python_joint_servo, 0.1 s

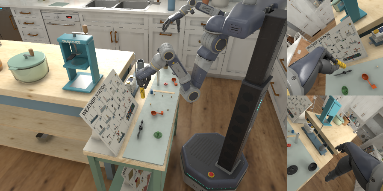R joints 40 74 -64 81 86 -68 -22, 584 -115 1118, 10 14 -99, 57 80 17, 96, tips 15 -12 123, 21 106 124, 4 106 125, -13 107 122, -28 104 102. L joints 66 25 -5 123 14 -111 -10, 296 498 1054, 0 1 -100, -74 -67 -1, 0, tips 15 -40 125, 17 -53 126, 6 -45 64, -10 -42 58, -22 -42 52. Torso joints 658. Base. Camera -356 1167 1705, 56 -57 -61, -73 -69 -2
right.servo_j([0.706, 1.288, -1.122, 1.412, 1.495, -1.181, -0.391])
right.gripper.move(0.096)
right.move_thumb(0.015, -0.012, 0.123)
right.move_index(0.021, 0.106, 0.124)
right.move_middle(0.004, 0.106, 0.125)
right.move_ring(-0.013, 0.107, 0.122)
right.move_little(-0.028, 0.104, 0.102)
left.servo_j([1.151, 0.431, -0.082, 2.146, 0.247, -1.934, -0.169])
left.gripper.move(0.000)
left.move_thumb(0.015, -0.040, 0.125)
left.move_index(0.017, -0.053, 0.126)
left.move_middle(0.006, -0.045, 0.064)
left.move_ring(-0.010, -0.042, 0.058)
left.move_little(-0.022, -0.042, 0.052)
torso.move(0.658)
base.move(0.000, 0.000, 0.000)

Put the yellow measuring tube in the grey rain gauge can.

left.servo_j([1.021, 0.414, -0.157, 2.185, 0.169, -1.943, -0.034])
left.move_thumb(0.016, -0.048, 0.121)
left.move_index(0.018, -0.045, 0.123)
left.move_little(-0.021, -0.042, 0.052)
